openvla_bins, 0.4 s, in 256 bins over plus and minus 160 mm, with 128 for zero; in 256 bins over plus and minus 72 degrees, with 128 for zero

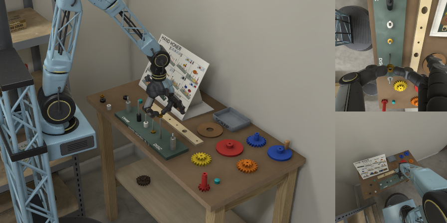R -31 11 2205, 3 85 53, 85 -30 44, 12, tips 0 -21 158, 30 99 175, 0 15 161, -30 95 176. Base. Camera 1321, 0 -85 -53

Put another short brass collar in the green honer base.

128 144 139 127 128 128 0 128 128 128 128 128 128 128 128 128 128 128 128 128 128 128
